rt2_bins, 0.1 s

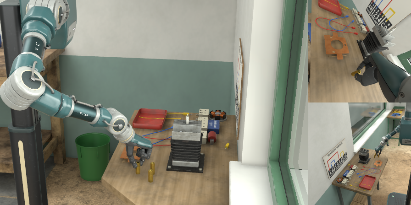R 367 -239 49, 1 0 -100, 76 64 1, 2, tips 16 35 124, 17 59 125, 7 45 62, -10 43 56, -22 42 51. Base. Camera 474 -1678 829, -3 93 -36, 100 4 0

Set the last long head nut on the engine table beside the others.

0 128 128 127 128 128 128 255 128 128 128 128 128 128 128 128 128 128 128 128 128 128 128 128 128 128
